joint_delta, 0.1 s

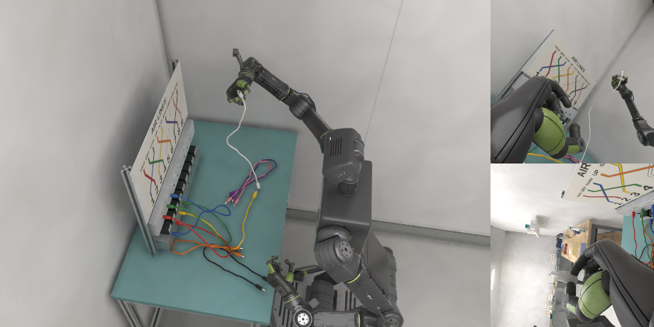R joints 75 58 -31 76 -29 83 -108, 433 -264 583, -47 83 31, 73 56 -39, 3, tips 17 33 107, 19 56 108, 7 45 62, -10 43 56, -22 42 51. L joints -48 14 28 134 143 -62 -31, 210 180 249, 8 -99 9, -87 -11 -49, 17, tips 17 -25 106, 17 -69 108, 6 -44 75, -10 -40 66, -21 -39 59. Torso joints 455. Base. Camera 167 995 1746, 13 -63 -77, -98 -18 -2

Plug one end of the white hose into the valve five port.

R500500500500500500500497t500507495i503486490m500501500r500500500l500500500 L500500500500500500500501t500500500i500500500m500500500l500500499 B500500500
